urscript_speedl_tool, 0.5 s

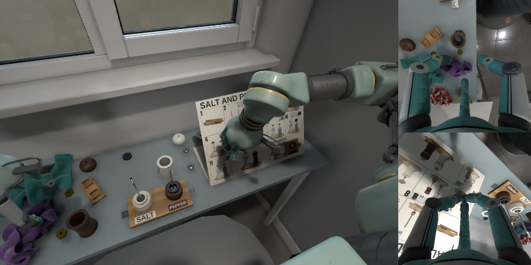R 101 414 351, -13 96 24, -90 -1 -43, 9, tips 0 -14 146, 11 6 147, -10 6 147. L -348 370 158, 0 100 1, 70 0 -71, 60, tips 0 38 147, 33 -19 147, -33 -19 146. Base. Head -21 44. Camera 585, 0 70 72, 100 0 0

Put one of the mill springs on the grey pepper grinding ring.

speedl(in_tool([-0.049, 0.235, -0.046, -0.04, -0.01, -0.20]), a=5) # right
rq_move(255) # right
set_thumb([0.000, 0.000, 0.000]) # right
set_index([0.000, 0.000, 0.000]) # right
set_middle([0.000, 0.000, 0.000]) # right
speedl(in_tool([-0.001, -0.001, 0.000, 0.00, 0.00, 0.00]), a=5) # left
rq_move(148) # left
set_thumb([0.000, 0.000, 0.000]) # left
set_index([0.000, 0.000, 0.000]) # left
set_middle([0.000, 0.000, 0.000]) # left
set_base([0.000, 0.000, 0.000])
set_head([0.00, 0.00])
